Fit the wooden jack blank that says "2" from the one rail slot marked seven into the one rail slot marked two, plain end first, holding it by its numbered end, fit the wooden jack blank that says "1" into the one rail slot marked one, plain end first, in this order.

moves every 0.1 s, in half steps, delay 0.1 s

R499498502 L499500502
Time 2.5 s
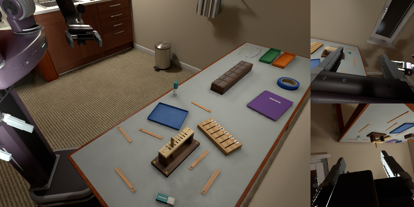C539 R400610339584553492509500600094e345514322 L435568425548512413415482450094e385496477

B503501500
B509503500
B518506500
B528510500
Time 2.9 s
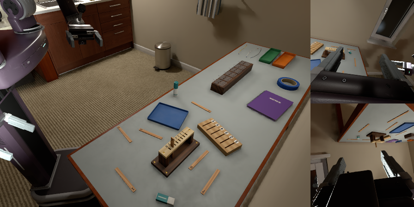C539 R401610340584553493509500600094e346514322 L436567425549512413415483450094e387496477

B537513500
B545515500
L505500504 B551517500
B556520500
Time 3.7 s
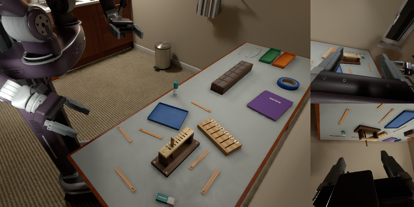C539 R443610361584553492509500600094e385514342 L479567446549512413415482450094e425496497

B562522500
B559521500
B555519500
B549516500
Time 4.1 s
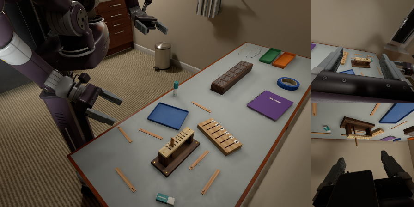C539 R472610375584554492509500600094e417514357 L507568460548512413415482450094e457496512

B542514500
B534512500
B526509500
B517506500
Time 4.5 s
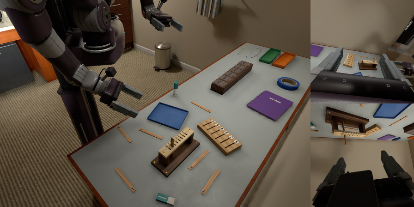C539 R486610382584554492509500600094e429514363 L521568467548512413415482450094e469496518

hold
hold
hold
hold
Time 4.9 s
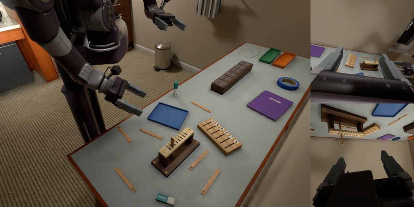C539 R487610383584553492509500600094e433514365 L523567468548512413415482450094e473496520

hold
hold
R509504499482482508492
R514508493464464515481
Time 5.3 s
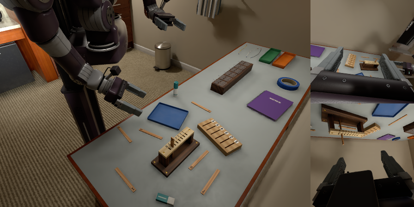C539 R488610383584554493507502600094e433514365 L523568468548512413415482450094e473496520

R520512489452452522500
R522516488445444525490
R522516488441440528500
R521514485441440528489
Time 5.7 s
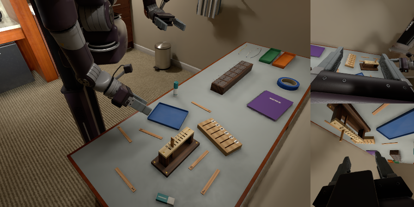C539 R493614379572569502461539583065e451506368 L523568468549512413415482450094e473496520

R521512485442442526500
R520514482442442526489
R520514482442442526500
R521512480441440528493
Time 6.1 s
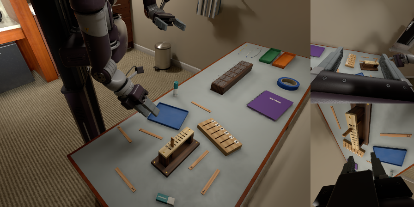C539 R498617375557582497424554535043e465501377 L523568468549512413415482450094e473496520

R522510479441440528500
R522510477442442526500
R521510476440442525500
R521508476439440527500
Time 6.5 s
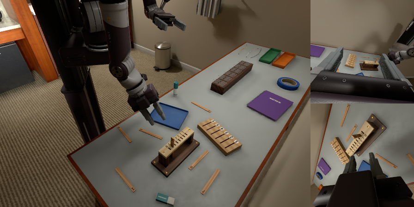C539 R503620370545588484411543482036e472500386 L523568468549512413415482450094e473496520

R522508477441440528500
R524508477445444525500
R522516479458460518500
R517522479473476513500
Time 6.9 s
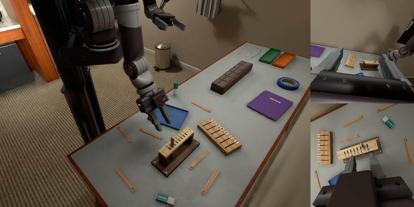C539 R510623365539585464426506433036e476507398 L523568468549512413415482450094e473496520

R510516487487488505500
hold
hold
hold
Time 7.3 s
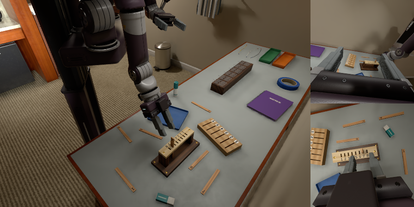C539 R511625363539584462430500429036e478509397 L523568468548512413415482450094e473496520

hold
hold
R497496501
hold
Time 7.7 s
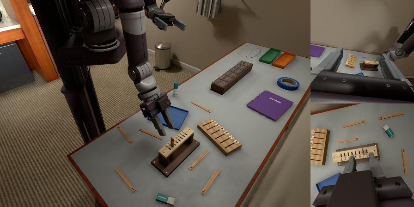C539 R511625363539584462430500429036e478509397 L523568468548512413415482450094e473496520

hold
hold
R513512490500500500494
R524524479498500499488
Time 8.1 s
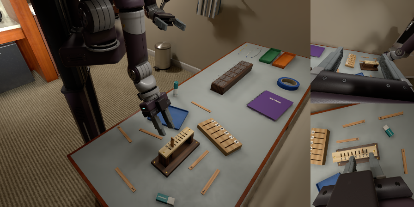C539 R511625363539584462430500429036e478509397 L523568468548512413415482450094e473496520

R528530475
R527530476499500497496
R516526487
R503520497
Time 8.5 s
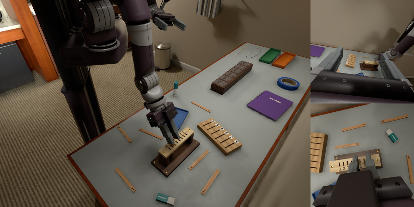C539 R517632357540583461430500429020e482516394 L524568468549512413415482450094e473496520

R498512504
R498504504
hold
hold
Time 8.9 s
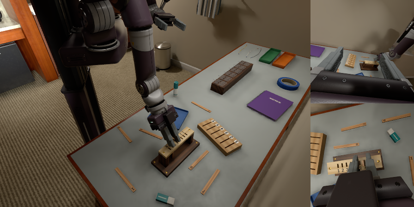C539 R517634357540583461430501429020e483519392 L523568468548512413415482450094e473496520

R497498501500500500480
hold
hold
hold
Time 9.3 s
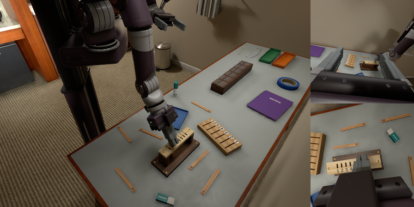C539 R517634357540583461429500429003e483519392 L523568468548512413415482450094e473496520

hold
hold
R500494504
R500488504
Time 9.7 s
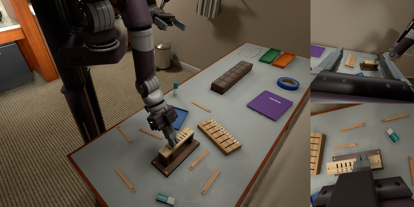C539 R517634357540583461429500429003e483519392 L523568468548512413415482450094e473496520

R500480504
R500474504
R500466504
R501462503
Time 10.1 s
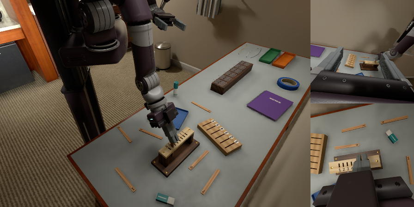C539 R517629357539583460429500429003e482515394 L523568468548512413415482450094e473496520

R501458503
R501454503
R501456503
R502458501
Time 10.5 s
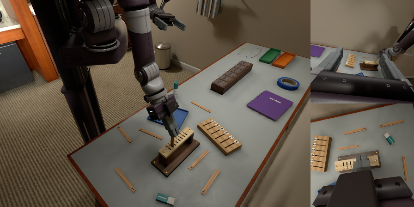C539 R517621357539583461430500429003e479507397 L523568468548512413415482450094e473496520

R502462501
R503470503
R510480513
R518488520
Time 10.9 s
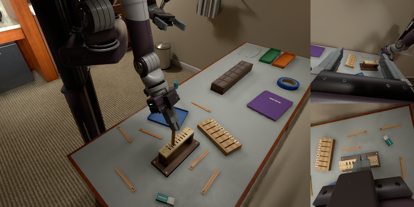C539 R518614358540583461430501429003e477502400 L523568468548512413415482450094e473496520

R525494528
R530498534
R531502534500500500500
R528504531
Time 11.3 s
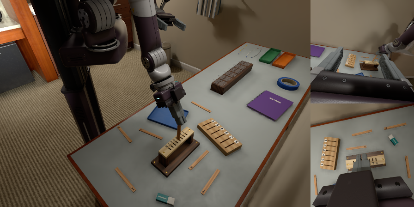C539 R525614365540583461429500429003e482502404 L523568468549512413415482450094e473496520

R521504524
R513502516
R507502509500500500500
R500500504
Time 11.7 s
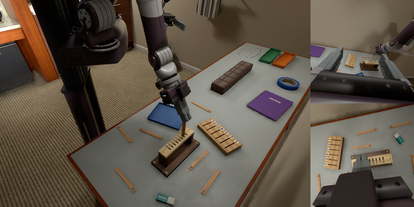C539 R528615368540583461429500429003e484503405 L523568468549512413415482450094e473496520

hold
hold
R504498506
R506500511
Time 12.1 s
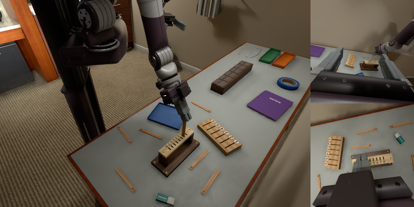C539 R529616369540583461429500429003e485503405 L523568468548512413415482450094e473496520

R505500509
hold
hold
hold
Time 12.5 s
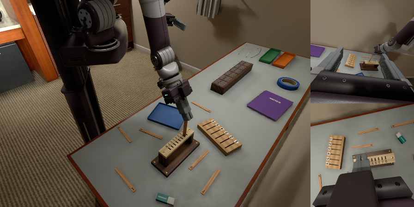C539 R530616370540583461429500429003e486503406 L524568468548512413415482450094e473496520

hold
hold
R497500501
hold
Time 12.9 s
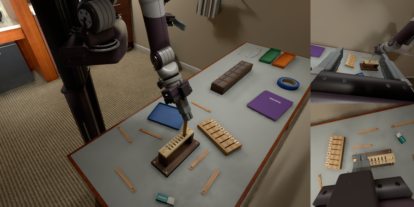C539 R530616370540583461429500429003e486503406 L523568468548512413415482450094e473496520

R497502501
R499502502
R499502502
R497502501
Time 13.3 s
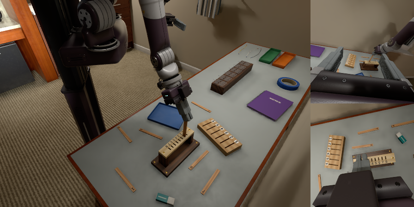C539 R530617370540583461429500429003e486504406 L523568468548512413415482450094e473496520

R497506501
R497510501
R497516501
R497520501
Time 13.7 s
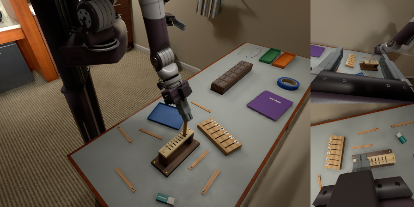C539 R530617370540582460429500429003e487505405 L523568469549512413415482450094e473496520

R497522503
hold
R501500498500500500500
R498500499502500501500
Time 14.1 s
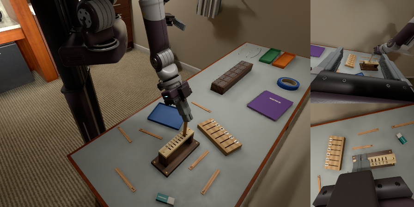C539 R530617370541582460429500429003e487505406 L523568469548512413415482450094e473496520

hold
R497500503
hold
hold
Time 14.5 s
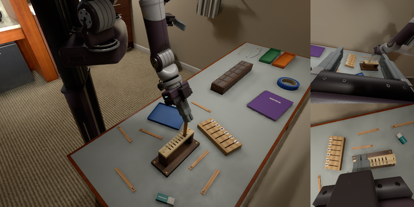C539 R530617369541582460429501429003e487505406 L523568468548512413415482450094e473496520

R496498505503498503500
R496496505
hold
R497496501
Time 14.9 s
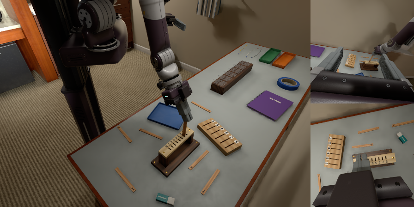C539 R530617370540583462430500429003e486504405 L523568468548512413415482450094e473496520

R497496501
hold
hold
hold
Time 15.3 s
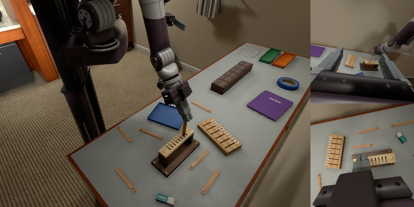C539 R530617370540583462430500429003e486504406 L523568468548512413415482450094e473496520

hold
R500496500
R501498498
hold
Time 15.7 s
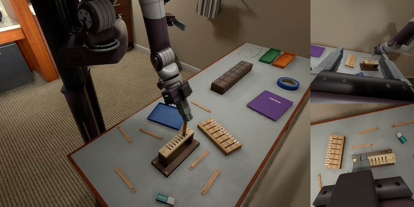C539 R530617370540583462430500429003e486504405 L523568468548512413415482450094e473496520

R500500500
R499500502
R499502502
R497504501
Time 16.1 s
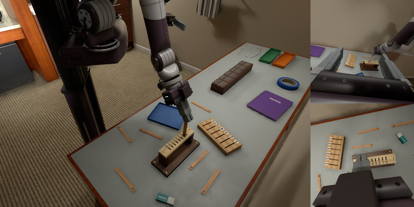C539 R530617369540583461430500429003e487504405 L523568468548512413415482450094e473496520

R497506501
R497510501
R499516502
R499520502
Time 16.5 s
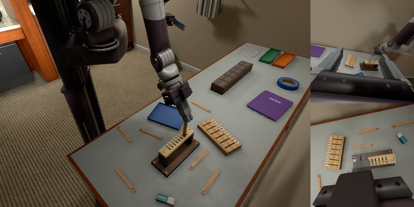C539 R530617370540583461430501429003e487505405 L523568469549512413415482450094e473496520

R501500498500500500500
R498500499
hold
hold
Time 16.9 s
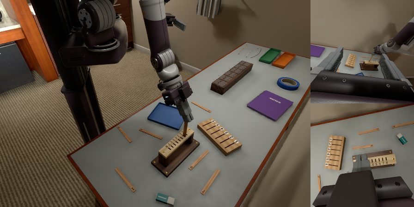C539 R531617369540583461430500429003e487505405 L524568468548512413415482450094e473496520

hold
hold
R497500501501500503500
R497498503
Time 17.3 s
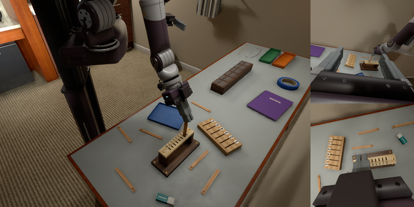C539 R530617369540583461430500429003e487505405 L523568468548512413415482450094e473496520

R497496503
R497496503
R497496503
hold
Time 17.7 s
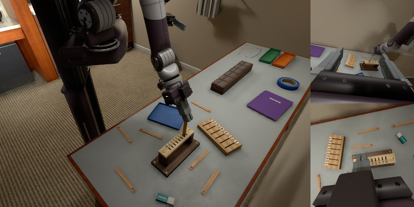C539 R530617370539583461430500429003e487504405 L523568468548512413415482450094e473496520

hold
hold
R500496500
R498494499
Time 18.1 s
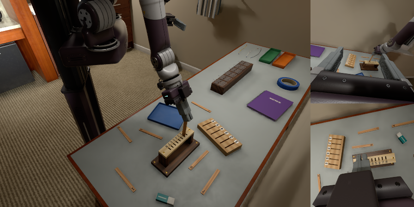C539 R530617370539583461430500429003e487504406 L523568468548512413415482450094e473496520

R498494499
hold
hold
hold
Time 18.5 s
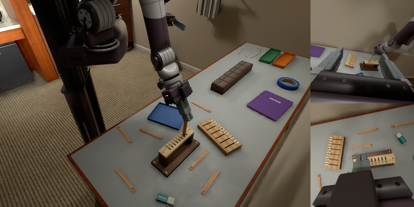C539 R530616369539583461430500429003e486504406 L523568468548512413415482450094e473496520

R499500502
R499502502
R500502500
R498502499
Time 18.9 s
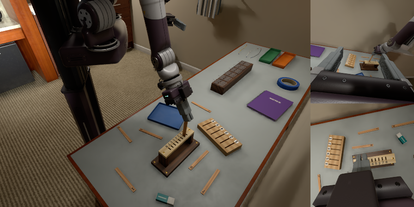C539 R530617370539583461430500429003e487504405 L523568468548512413415482450094e473496520

R497502501
R499504502
R499506502
R497512501
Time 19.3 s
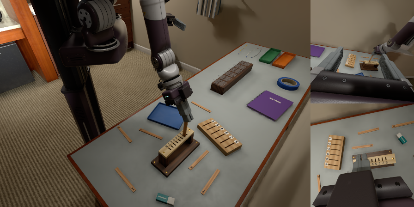C539 R530617369540583461430500429003e487505405 L523568469548512413415482450094e473496520

R497516501
R499522502
R501500498500500500500
R500500500502500501500
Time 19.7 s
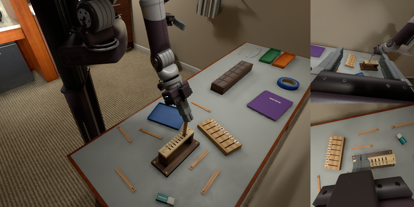C539 R530617370540582460430500429003e487505405 L523568469549512413415482450094e473496520

hold
hold
hold
hold
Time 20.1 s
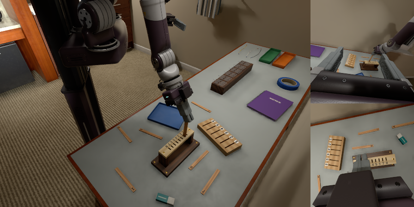C539 R531617369540582460430500429003e487505405 L523568468548512413415482450094e473496520

R497500501502500501500
R497498503
R496496505
hold
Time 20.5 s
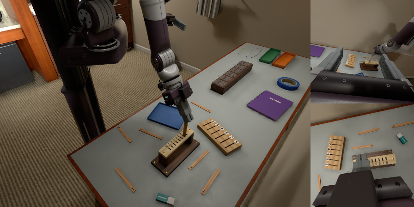C539 R530617369540583461430500429003e487505405 L524568468548512413415482450094e473496520

R497496503
hold
hold
hold
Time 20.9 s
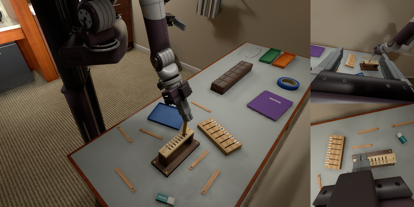C539 R530617370540583461430500429003e487504405 L523568468548512413415482450094e473496520

R498496499
R498494499
hold
hold
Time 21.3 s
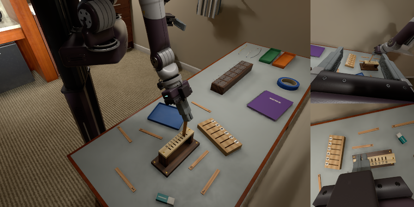C539 R530617370540583461430500429003e486504405 L523568468548512413415482450094e473496520

R500498500
hold
hold
R497500501
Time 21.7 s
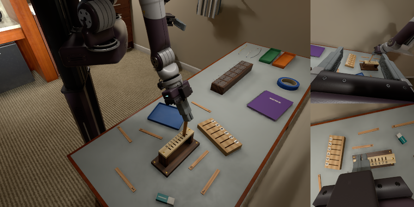C539 R530617369540583461430500429003e486504405 L523568468548512413415482450094e473496520

R500502500
R500502500
R500502500
R497502501
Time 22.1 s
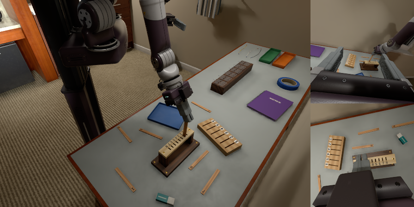C539 R531617369540583461430500429003e487505405 L523568468548512413415482450094e473496520

R497504501
R497508501
R497514501
R497518501
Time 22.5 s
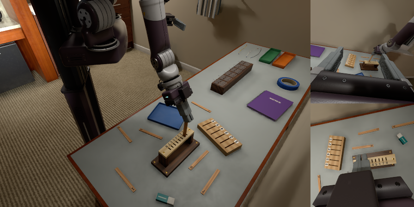C539 R530617369541582461430501429003e487505405 L523568469549512413415482450094e473496520

R497522501
R501500498502500501500
R500500500
hold
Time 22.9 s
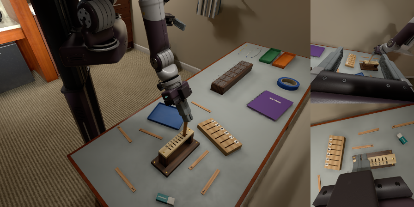C539 R531617369541583461430501429003e487505405 L523568468548512413415482450094e473496520

hold
hold
hold
R497498503501500503500
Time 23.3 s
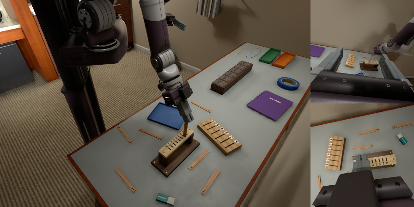C539 R531617369541582461430501429003e487505405 L523568468548512413415482450094e473496520

R497496503
R497496503
R496496505
hold
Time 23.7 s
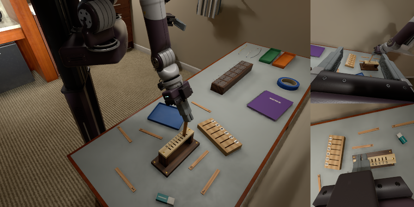C539 R530617370540583461430500429003e487504405 L523568468548512413415482450094e473496520

hold
hold
R497496501497500497500
R495494502495500496500
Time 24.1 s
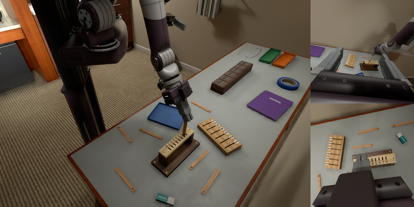C539 R530617370540583461430500429003e486504406 L523568468548512413415482450094e473496520

R495496502497500497500
hold
hold
hold
